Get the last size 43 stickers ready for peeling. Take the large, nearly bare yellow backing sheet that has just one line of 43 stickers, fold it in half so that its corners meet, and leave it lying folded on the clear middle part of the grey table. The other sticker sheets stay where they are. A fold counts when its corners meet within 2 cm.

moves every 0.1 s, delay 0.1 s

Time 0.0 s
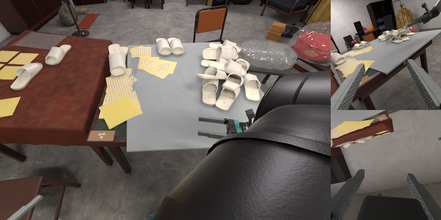C551 R529628330402506518480466408080e586572276 L418627263560507580578519440080e421580179

hold
R499500501
R497501503499502501500
R493503507497504501500
R488505513496506502500
R483507519494509504500
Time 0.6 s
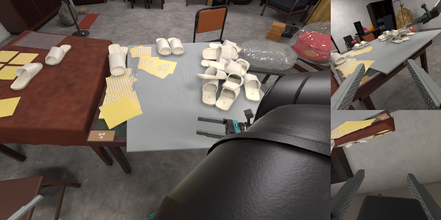C551 R527629332402506521478464409080e585573276 L418627263560507580578519440080e421580179

R478508523492511505500
R474509527489513506500
R468509531487514508500
R463509534485515509500e477518505
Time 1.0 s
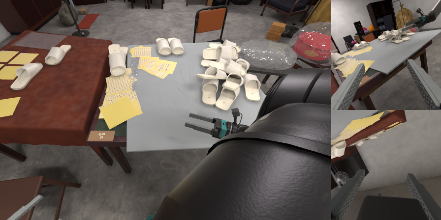C551 R518632342407503536468451419080e579579276 L418627263560507580578519440080e421580179

R457510535482516511500e473518506
R451510535479515512500
R444509534476514513500
R439508533474512513500
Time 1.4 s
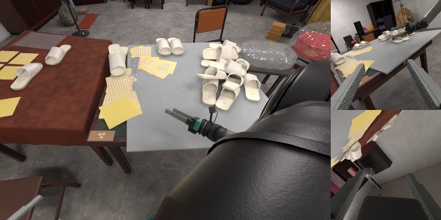C551 R498636357417500555462426444080e566588279 L418627263560507580578519440080e421580179

R434507529473510512500
R431507525471508510500e459507521
R431507519471506507500e461501525
R434507513472504503500
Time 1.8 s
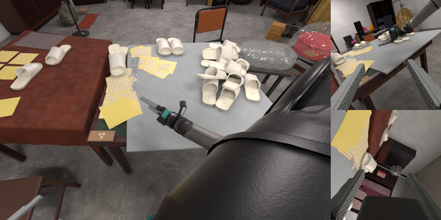C551 R469639370425511565473405485080e547593286 L418627263560507580578519440080e421580179

R438507507472502499500
R444506503473502496500
R452504499475501493500
R459501496477501491500
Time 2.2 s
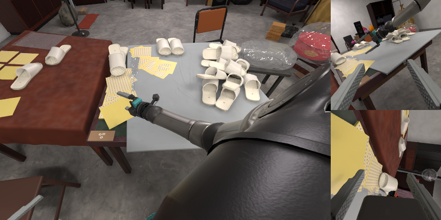C551 R442641373428537559473407526080e531590298 L418627263560507580578519440080e421581179

R469498495479502489500
R475494492481502487500e473478523
R482490492483503486500e475476523
R490488494485504486500e477475520
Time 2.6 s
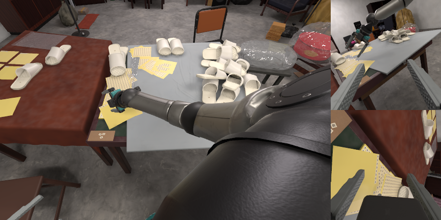C551 R426640371438564544461425554080e518582309 L418627263560507580578519440080e421581179

R496486494487504486500e479475517
R501484495489504486500e481475515
R505483496491505486500e483476513
R508482498493505487500e486478511
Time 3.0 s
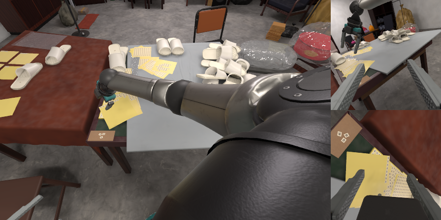C551 R424634369456583533451447569080e508571316 L418627263560507580578519440080e421580179

R509483499495505489500e488480509
R509484499496505490500e490482507
R508486499497504491500e491485505
R507488499497503493500e493489503
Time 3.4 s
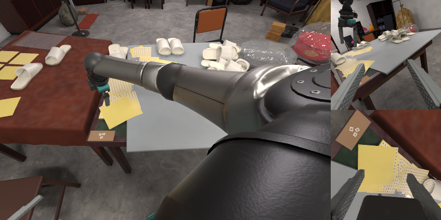C551 R428627368474592529449461577080e503562320 L418627263560507580578519440080e421581179

R505491500498503496500e496492503
R503495500499502498500
hold
R501500500500500499500
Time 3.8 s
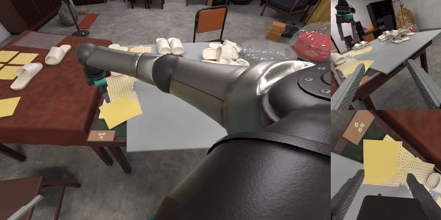C551 R430623368482594527450467580080e501558322 L418627263560507580578519440080e421580179

hold
hold
hold
R499503500 L500503500
R499508500e500507500 L500508500e500508501
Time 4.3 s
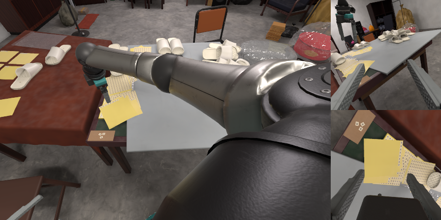C551 R430623368483595527449468580080e501558322 L418627263560507580578519440080e421580179

R500514500e501515501 L500513500e500514499
R501519500e501520501 L500518500e500519499
R500522500e500521499 L500523500e500521502
R500526500e499522498 L500526501e501523505
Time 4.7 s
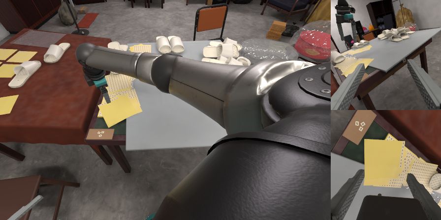C551 R430623368483595527449468580080e501558322 L418627263560507580578519440080e421581179

R499524500e499521499 L500523501e501522503
R500521500e500521500 L500520500e500520500
R500519500e501520500 L500520499e500520500
R500518500e501519501 L500519500e500519500
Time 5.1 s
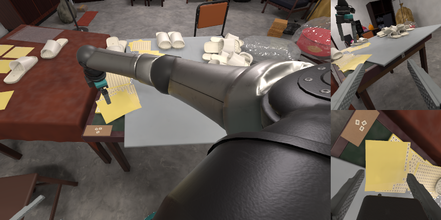C552 R430625368483595527449468580080e500559321 L418629263560507580578519440080e422581180

R500519501e501520500 L500520500e500520500
R500521501e500521500 L500521500e500520500
R500522500e500521500 L500521500e500521500
R500520500e501521501 L499520500e500520500
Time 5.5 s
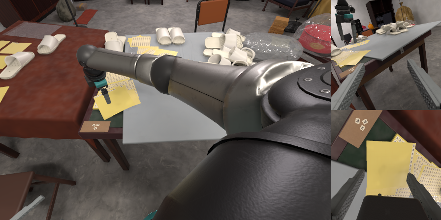C551 R430625368483595527449468580080e500559321 L418629263560507580578519440080e422581180

R500519500e501520501 L500519500e500520499
R500520500e501521500 L500520500e500520500
R500520500e501521500 L500521500e500520500
R500520500e501521500 L500520500e500520500
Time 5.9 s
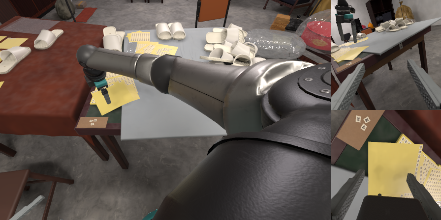C551 R430624368483595528449467580080e501559321 L418629263560507580578519440080e422581180

R500520500e501520500 L500520500e500520500
R500519500e501520501 L500518500e499519498
R500514500e502518502 L500513500e499517495
R500507500e502511502 L500508500e499510496
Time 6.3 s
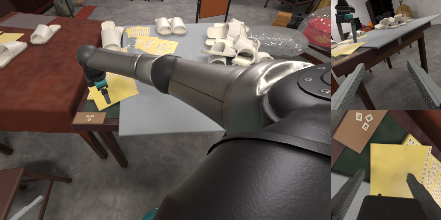C551 R430624368483595527449468580080e501559321 L418628263560507580578519440080e421581180

L500503500e500503499
hold
hold
hold
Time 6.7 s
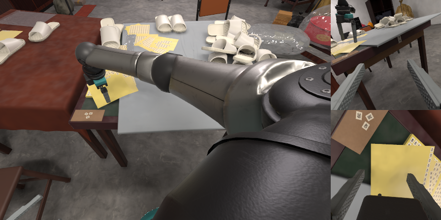C551 R430622368483595528449467580080e501558322 L418627263560507580578519440080e421580179

hold
R500502500500500500490
R499503499499499500500 L500500500
R498505498
R497505498499499500500
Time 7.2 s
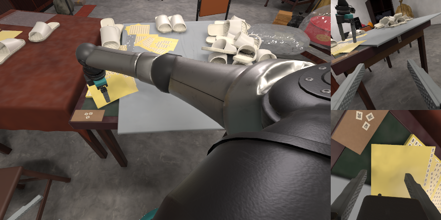C551 R430623368483595527449468580070e501558321 L418627263560507580578519440080e421580179

R498506499499499499490
R499505499
R501505498
R502506498499500499500
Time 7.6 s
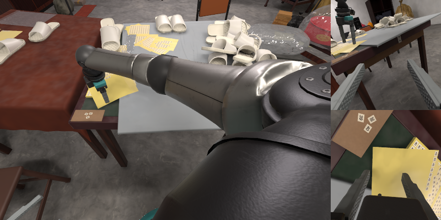C551 R429626367483595525448469580060e498558320 L418627263560507580578519440080e421580179

R501506498499500499495
R500505498499500500500
R502506499499500500500
R501506500499500499500
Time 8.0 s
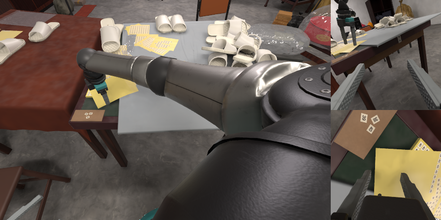C551 R430628366484596524447471580055e498559320 L418627263560507580578519440080e421580179

R500506499499500499500
R499505499499500499500
R500506500498500499500
R500506500
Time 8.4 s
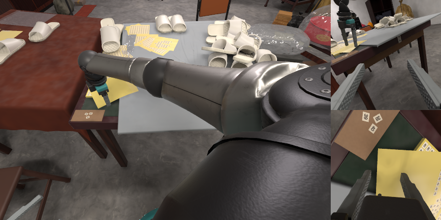C551 R430631366485596523447473580055e496559318 L418627263560507580578519440080e421580179

R500506500
R501506500
R500505500
R500505500
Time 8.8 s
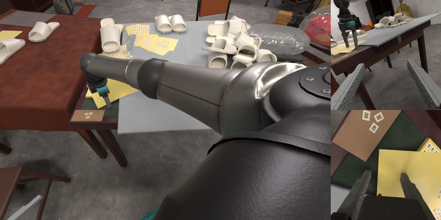C551 R430633366486597521447474581055e493558317 L418627263560507580578519440080e421580179

R500500500
hold
hold
hold
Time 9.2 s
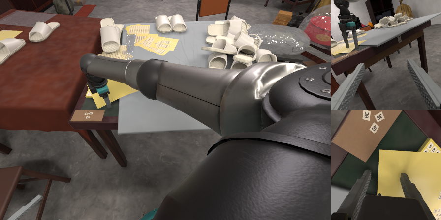C552 R430634366486597521447474581055e493559317 L418627263560507580578519440080e421580179

hold
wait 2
R499500500
Re498504496
hold
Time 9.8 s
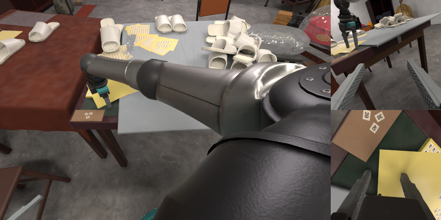C551 R430633366486597522447474581055e493559317 L418627263560507580578519440080e421580179

Re498507494
hold
Re497506493
hold
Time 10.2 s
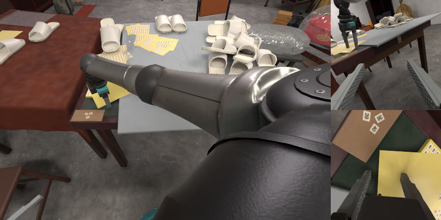C551 R430633366485597522447474581055e492561315 L418627263560507580578519440080e421580179

Re495505493
R499501502
R498502503
R495501507
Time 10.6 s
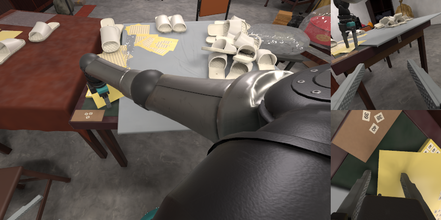C551 R430633367486597521447474581055e490562312 L418627263560507580578519440080e421581179

R495501506
R495501506503500502500
R496500506506500504500
R499499504507500504500
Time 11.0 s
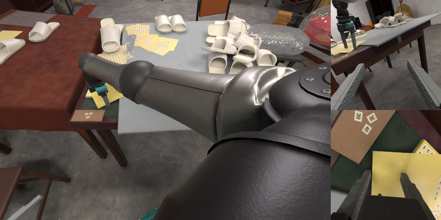C551 R428633369484596523447472580056e485556312 L418627263560507580578519440080e421580179

R499499504509500505495
R499499503512500507500
R498499502514500509487e529533490
R499499501514500509500
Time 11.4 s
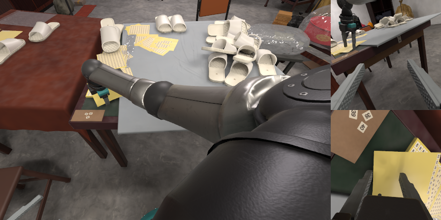C551 R427632370476590537450456575046e496569311 L418627263560507580578519440080e421580179

R499499501514500509500
R498498502514500509500
R497499503513500509500
R496499503513500509500
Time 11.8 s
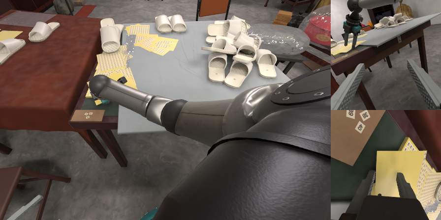C551 R426631370464576554458435564040e507580306 L418627263560507580578519440080e421580179

R497499503514500509500
R497499503514500509500
R497500503514500509500
R496500503514500509500
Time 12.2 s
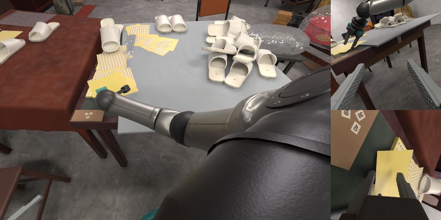C551 R426629370456559568468419549040e512586302 L418627263560507580578519440080e421580179

R497500503514500509500
R498500503514500509500
R497500503513500508500
R497500503509500506500
